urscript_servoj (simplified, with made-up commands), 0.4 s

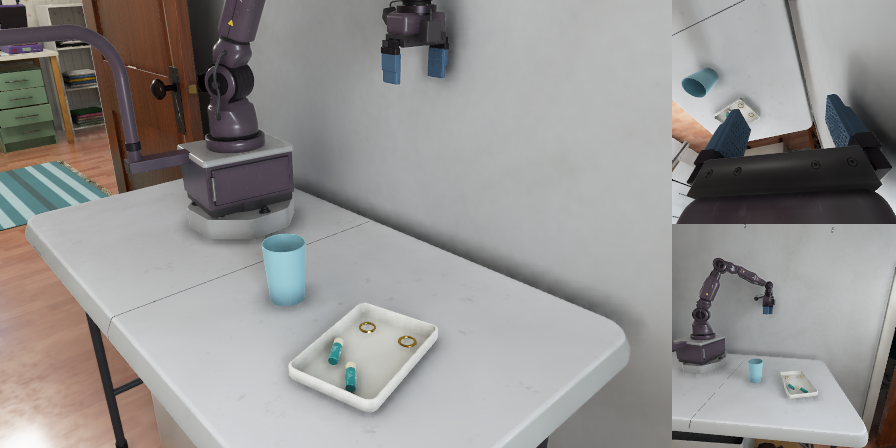R joints -33 16 0 92 0 72 33, 336 220 1086, 0 0 -100, 0 100 0, 94. Camera 1134 -461 1246, -77 49 -40, 54 84 -2
servoj([-0.5824, 0.2757, -0.0030, 1.6142, 0.0008, 1.2515, 0.5795])
rq_move(0)

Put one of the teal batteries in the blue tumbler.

servoj([-0.5619, 0.2842, -0.0202, 1.6267, -0.0056, 1.2241, 0.5793])
rq_move(110)
